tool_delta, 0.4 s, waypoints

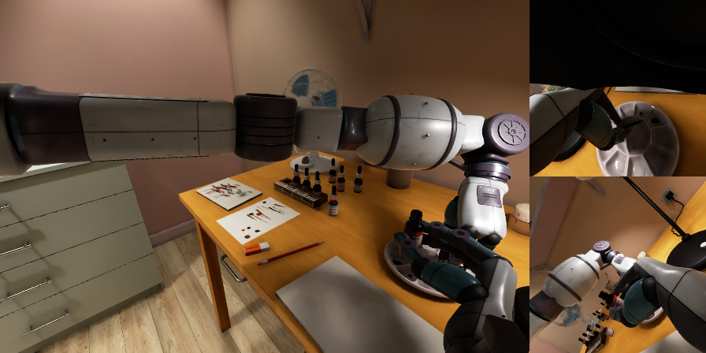R 226 268 321, -25 1 97, 97 -1 25, 19, tips 21 38 153, 34 77 155, 9 77 154. L 336 370 372, -16 99 4, 34 2 94, 3, tips 21 -41 152, 24 -73 155, 9 -55 86. Base. Camera 410, -3 40 91, 100 7 0

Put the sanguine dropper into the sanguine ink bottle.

R500500500500500500485t504533487i498484495m499486493 L509499451500500500497t501492498i501509497m500500494 B500500500
